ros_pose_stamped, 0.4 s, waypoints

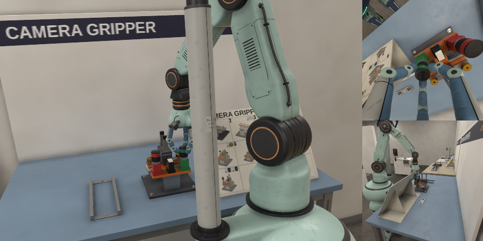R 334 144 157, -1 0 -100, 88 48 -1, 25, tips 0 -21 146, 18 10 146, -17 11 146. Base. Camera -625 420 574, 92 -26 -30, -29 -96 -4
pose: {position: {x: 0.3339, y: 0.1436, z: 0.1568}, orientation: {x: -0.512, y: -0.859, z: 0.003, w: 0.002}}
gripper: {position: 0.0249}
thumb: {thumb_x: 0.0000, thumb_y: -0.0207, thumb_z: 0.1459}
index: {index_x: 0.0179, index_y: 0.0098, index_z: 0.1460}
middle: {middle_x: -0.0173, middle_y: 0.0105, middle_z: 0.1463}
base: {forward: 0.0000, left: 0.0000, turn_left: 0.000}

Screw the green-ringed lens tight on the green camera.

pose: {position: {x: 0.3334, y: 0.1433, z: 0.1584}, orientation: {x: -0.819, y: -0.574, z: 0.003, w: 0.003}}
gripper: {position: 0.0107}
thumb: {thumb_x: 0.0000, thumb_y: -0.0057, thumb_z: 0.1384}
index: {index_x: -0.0021, index_y: -0.0007, index_z: 0.1347}
middle: {middle_x: 0.0028, middle_y: -0.0021, middle_z: 0.1339}
base: {forward: 0.0001, left: -0.0002, turn_left: 0.000}
